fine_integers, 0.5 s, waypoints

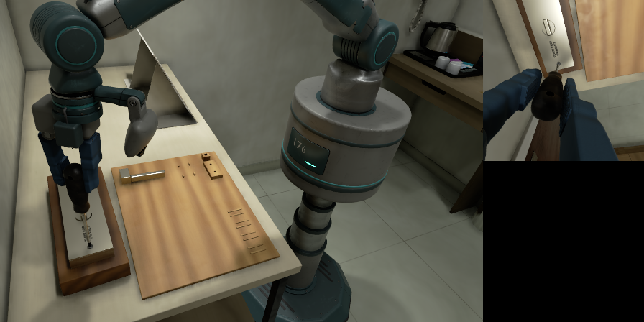R 759 -17 243, 4 0 -100, -72 70 -3, 31. Base. Camera 881 482 658, -56 -58 -59, -77 63 11
75856,-1749,24336,-12123,28626,-288,3075,0,0,0

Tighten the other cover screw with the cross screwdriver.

76030,-1491,23899,-9612,29540,-277,2219,-1,-7,-2
